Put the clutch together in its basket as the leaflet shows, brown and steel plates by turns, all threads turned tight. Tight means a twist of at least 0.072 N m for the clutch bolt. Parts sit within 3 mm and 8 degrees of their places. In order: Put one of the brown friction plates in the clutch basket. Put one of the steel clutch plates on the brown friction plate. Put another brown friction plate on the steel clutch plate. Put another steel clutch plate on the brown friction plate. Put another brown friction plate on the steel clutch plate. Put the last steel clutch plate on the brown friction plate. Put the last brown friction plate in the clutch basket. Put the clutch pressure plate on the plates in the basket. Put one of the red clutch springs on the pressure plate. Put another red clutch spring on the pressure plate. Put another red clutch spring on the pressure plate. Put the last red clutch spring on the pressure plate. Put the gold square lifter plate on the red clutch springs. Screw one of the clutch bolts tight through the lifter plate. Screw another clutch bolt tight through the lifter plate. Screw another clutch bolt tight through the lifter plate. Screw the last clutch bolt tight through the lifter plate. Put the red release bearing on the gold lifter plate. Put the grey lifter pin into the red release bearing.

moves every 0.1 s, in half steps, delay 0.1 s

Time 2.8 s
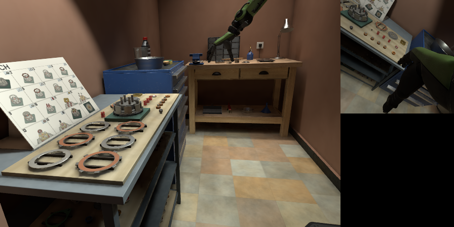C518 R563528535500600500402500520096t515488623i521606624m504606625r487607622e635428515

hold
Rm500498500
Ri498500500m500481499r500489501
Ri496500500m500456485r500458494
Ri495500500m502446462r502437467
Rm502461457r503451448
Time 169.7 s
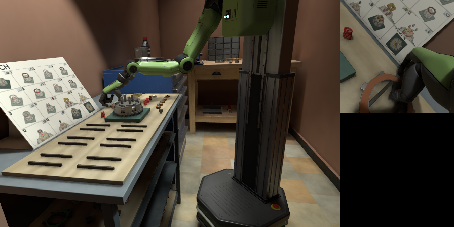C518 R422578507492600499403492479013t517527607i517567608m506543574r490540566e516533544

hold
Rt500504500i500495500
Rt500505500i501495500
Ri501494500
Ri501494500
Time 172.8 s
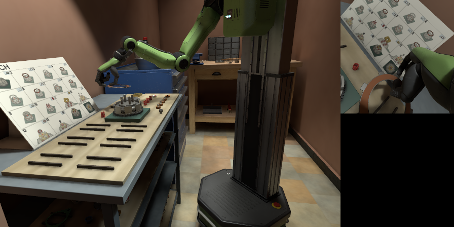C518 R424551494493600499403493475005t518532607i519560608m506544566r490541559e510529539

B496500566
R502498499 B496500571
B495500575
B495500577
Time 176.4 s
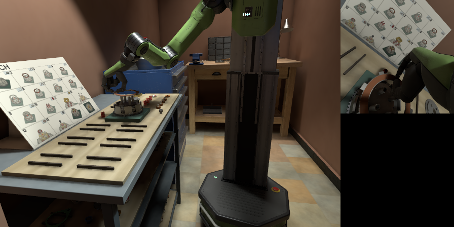C518 R439553469496600508402495516005t518532607i519560608m506544566r490541559e495522528

R498502504500502500500
Rt499502498
hold
R502502499
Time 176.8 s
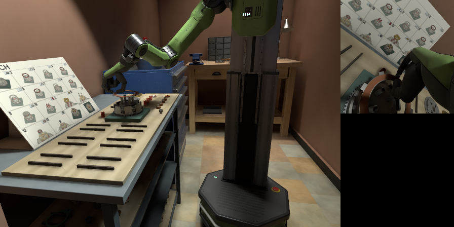C518 R438553471496600509402495519005t518532607i519560608m506544566r490541559e495522528

R503516500
R503532500499500498500
R500540500497500497500
R502538499497500497500
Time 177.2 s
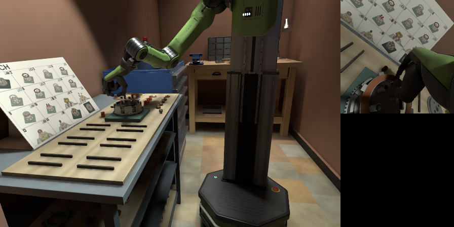C518 R439558471497600508402496518005t517532607i519560608m506544566r490541559e496523529

R502528499
R500520500499500498500
hold
hold
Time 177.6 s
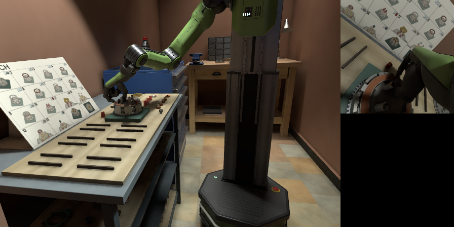C518 R439564471499600506402498519005t517532606i519560608m506544566r490541559e498525529

hold
Rt500501499i500498499
Rt501500500i500499500
Rt500498500i500502500
Rt500497500i500503500
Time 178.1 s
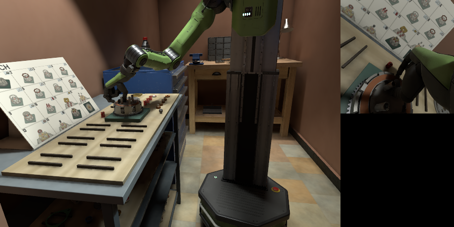C518 R439564471499600506402498519005t518532607i518560608m506544566r490541559e498525529

Rt500497500i500504500
Rt500498500
Ri500501500
hold
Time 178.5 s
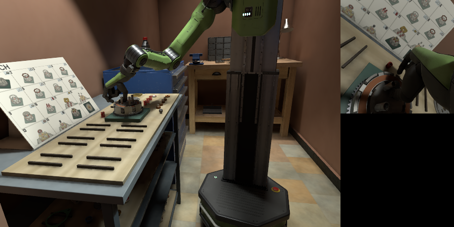C518 R439564471499600506402498519011t518529607i518564608m506544566r490541559e498525529

hold
Rt500501500i500501500m500500503r500499502
R502492499m500500505r500499505
R502476499501500502500i499500500m500500506r500499505
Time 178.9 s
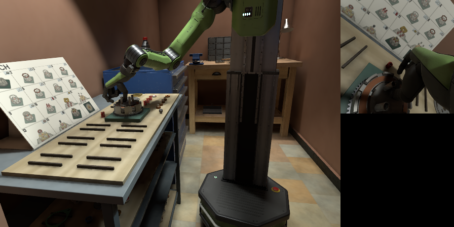C518 R439564471499600506402498519010t518529607i518564608m506544568r490541560e498525529

R500458500501504504500r500500504
R501444502497510505500m500500503
R501446502497514505500r500500502
R500462500495512504500
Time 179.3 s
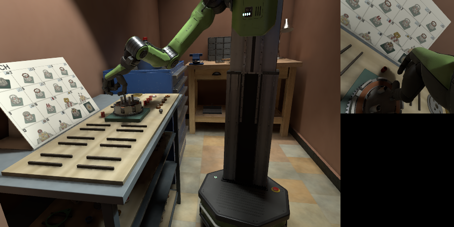C518 R439554471496600506403495523010t518529607i517565608m506544573r490540565e496523529

R500482500497508503500
R500494500
hold
R500500500500500500500
hold
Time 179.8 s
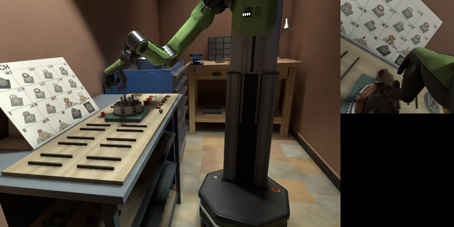C518 R439550471495600504404494528010t518529607i517565608m506544574r490540566e495522528

R502500490499496498500t499492500i499508499
R504500473497490497500t499490499i499510499
R505498451498482494500t499492500
R507498431497476490500
R508500420498474488500
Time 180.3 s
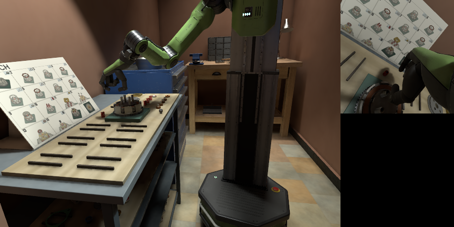C518 R439550465497600502402497521023t517520606i517574607m506544574r490540566e495522524

R510500413498472488500
R510500413497472490500
R511500414497474490500
R510500426499478490500
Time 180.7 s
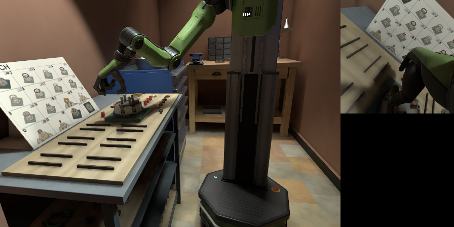C518 R441550447506600501400506501025t517520607i516574607m506544574r490540566e498523509

R507500444499484493500
R503500466499492496500
R501498486499496498500
hold
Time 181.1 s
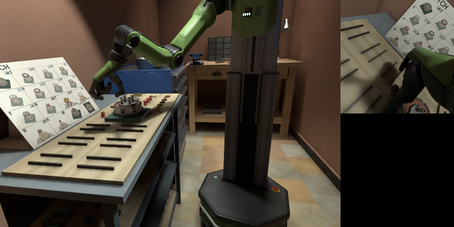C518 R443550434511599501401511488025t517520607i516574607m506544574r490540566e499520498

hold
hold
hold
hold
B498500493
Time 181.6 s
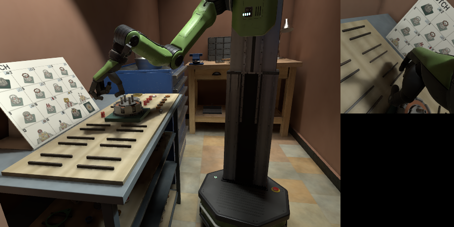C518 R443550434511599501401511488025t517520607i516574607m506544574r490540566e500520498

B493500480
R500500503 B488500465
R501498507 B484501452
B481501442
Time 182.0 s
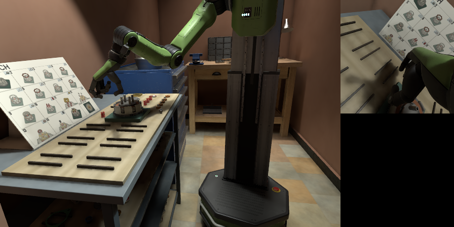C518 R439551445511599501401511493025t517520607i516574607m506544574r490540566e499520506

R500500503500502500500 B479501434
B477502430
B476502426
B476502428
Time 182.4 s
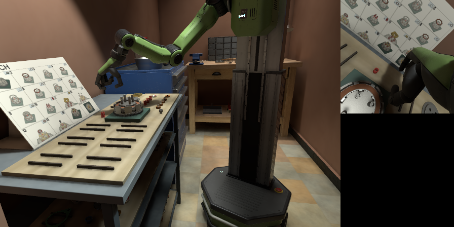C518 R431551486511599499402512513025t517520607i516574607m506544574r490540566e502520533

B477501433
B479501439
B482501447
B486501457
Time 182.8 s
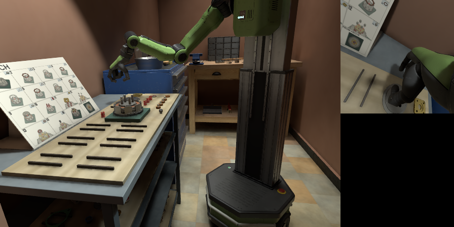C518 R433550530511599496406512533025t517520607i516574607m506544574r490540566e511520562

R499500498 B491501471
R499500496 B496500485
R499500493500498500500
hold
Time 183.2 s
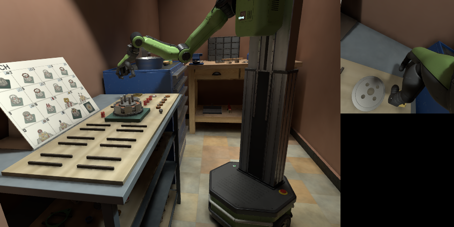C518 R436550550510599495410512542025t517520607i516574607m506544574r490540566e517520574

hold
hold
hold
hold
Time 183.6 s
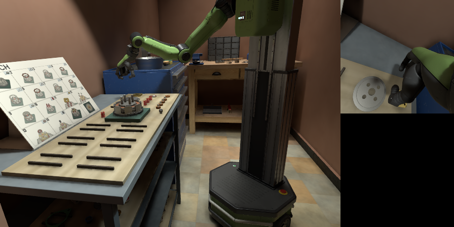C518 R436550549510599495410511541025t517520607i516574607m506544574r490540566e517520574

hold
R495524488500492500500
R490550479500482500500
R487574472502474499500
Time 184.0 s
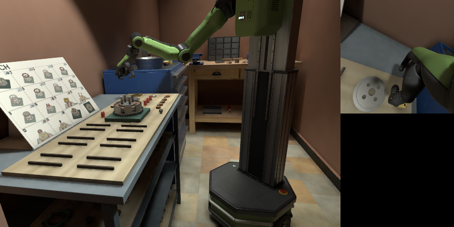C518 R435552548510599495409511539025t517520607i516574607m506544574r490540566e517520573

R484584469503472500500
R488572476501478502500
R493552485501486502500
R498526494500492503500
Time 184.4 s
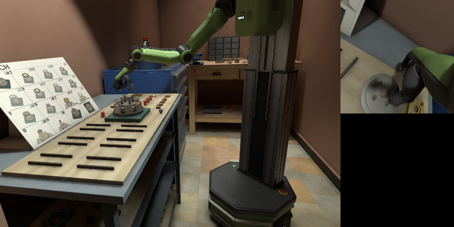C518 R432568543512599499403512522025t517520607i516574607m506544574r490540566e519522568

hold
R502500499500500500500
hold
hold
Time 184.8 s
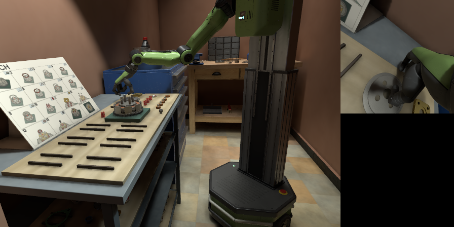C518 R432572542511599499402511519025t517520607i516574607m506544574r490540566e519522568

R500514500500498500500
R500528500
R502532499500498500500
R502524499498498501500
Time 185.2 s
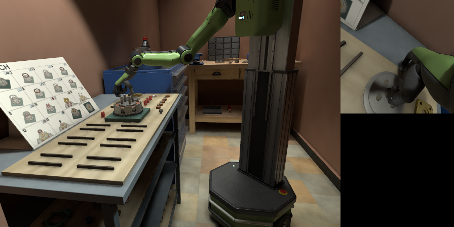C518 R432575542511599499402511518025t517520607i516574607m506544574r490540566e519522567

R500514500
R501508502
hold
hold
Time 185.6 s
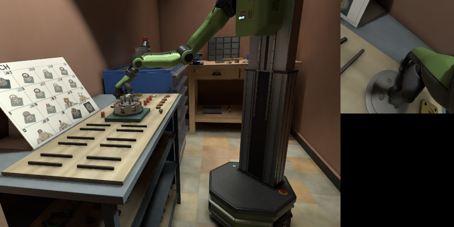C518 R432577542511599499402511517024t516520606i516574607m506544574r490540566e519522567

Rt501504500i501495500
hold
Ri500495500
Ri500495500
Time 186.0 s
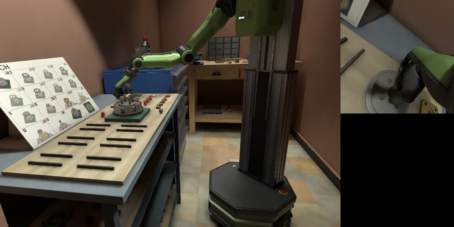C518 R432577541511599499402511517021t516521605i517571607m506544574r490540566e519522567

Rt501503501i500495500
Rt501503501i501495500
Rt501503501i501495500
Rt500499501i500495500
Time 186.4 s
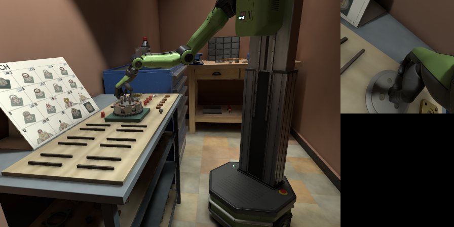C518 R432577541511599499402511517016t517524605i518565607m506544574r490540566e519522567

Ri500495500
Rt500501501i500499500
Rt501507500i501496498m500500498r500500498
Rt501511498i501493495m500500497r500500497
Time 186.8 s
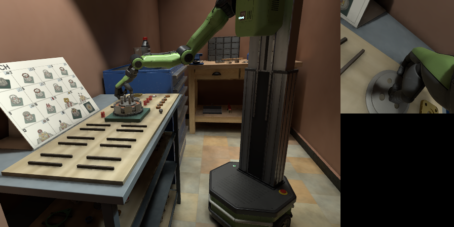C518 R432577541511599499402511517014t516524605i518561608m506544574r490540566e519522567

Rt501510497i502490494m500500497r500500497
Rt500510497i502487493m500500497r500500497
R501496502t501506499i502491497m500500497r500500497
R504480502502502499500t501504500m500500497r500500497
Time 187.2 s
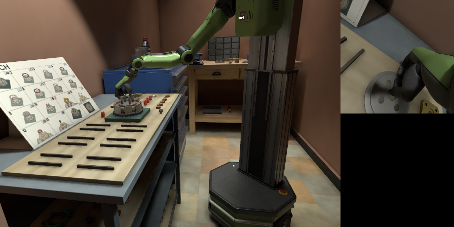C518 R432578542511599499402511517000t518535602i519556605m506544570r490540563e519522567

R503454503500506500500t501504500i501496500m500500497r500500497
R500430503500510500500t500505499i500495500m500500497r500501497
R500434503500508500500t499501503i499501504m500500507r500500507
R500464500t499502503
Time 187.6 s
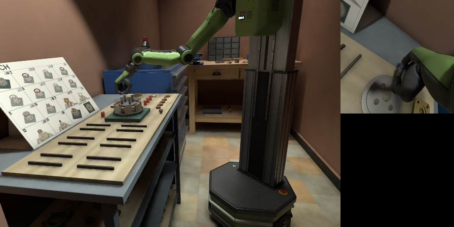C518 R432569542511599498403511521000t518539603i520550604m506544566r490541559e519522568

R500492500t500503502r500500506
Rt500504500
R500500500t500499500
Rt500493501i499507500
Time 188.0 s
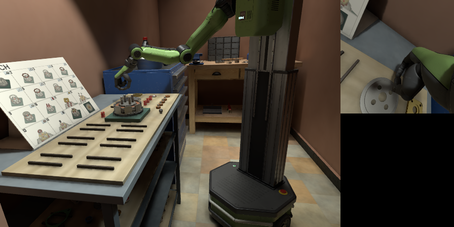C518 R432565542511599498403511523000t517540607i519552608m506544574r490540566e518521568

Rt498484501i497517500
Rt499481500i497522500
Rt499485500
hold
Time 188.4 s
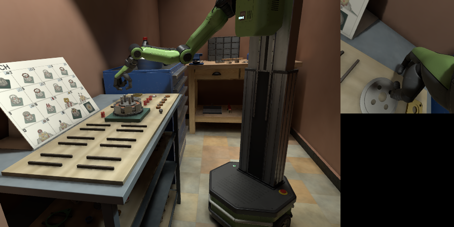C518 R432564542511599498403511523015t516526608i517568608m506544574r490540566e518521568

Rt500497499
hold
hold
hold
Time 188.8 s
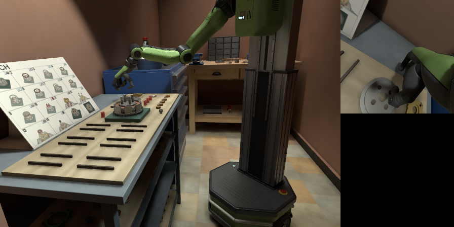C518 R432565542511599498403511522027t516518607i516576608m506544574r490540566e518521568

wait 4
R502504499
R506518498502494499500
R507532496503490500500
R507534496503492500500
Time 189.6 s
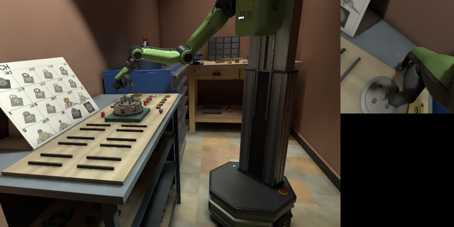C518 R433567542511599500403511520027t516518606i516576608m506544574r490540566e519522568

R506528498502494499500
R503514497
R502504499500498500500
hold
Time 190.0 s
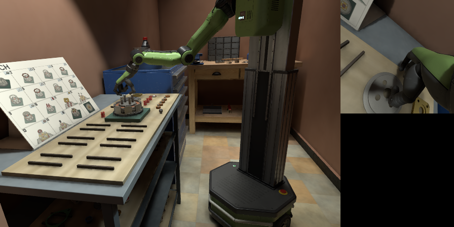C518 R434572542512599501402511516027t516518606i516576608m506544574r490540566e520523568

hold
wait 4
R502514499
R502530499500498500500
R502532499
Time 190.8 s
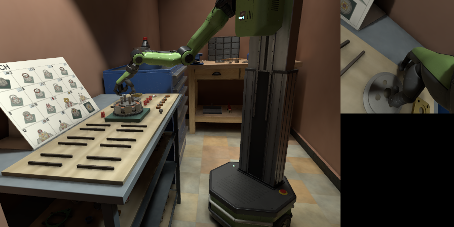C518 R434573541512599501402511516027t516518606i516576608m506544574r490540566e520523568

R500524500500498500500
R500512500
hold
hold
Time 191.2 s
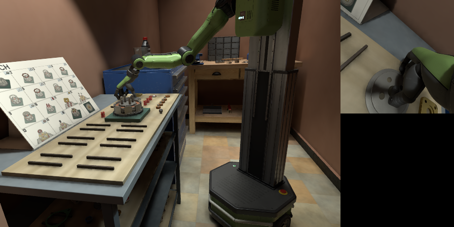C518 R434578541512599501402512514027t516518606i516575608m506544574r490540566e521523567

Rt501505500i501495500
hold
Ri501495500
Rt500498500i500499500
Rt499501499i500496498m500500499r500500499
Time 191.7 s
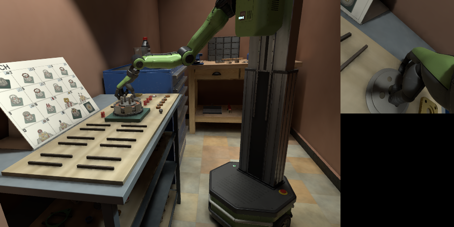C518 R434578541512599501402512514021t517521607i517571608m506544574r490540566e521524567

R500502500m500500497r500500497
Rt500503499i500496499
Rt501503499m500500497r500500497
hold
Ri501495499
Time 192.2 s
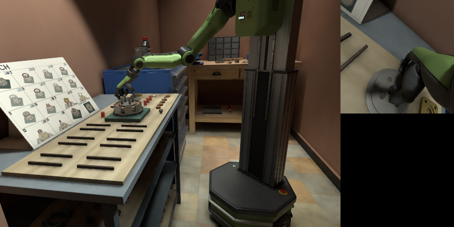C518 R434578541512599501402512514021t516521606i517571607m506544571r490540563e521524567

R500494500
R500480500500502500500
R498454501500506500500
R500430503500510500500t499504499i501494498m500500499r500501499
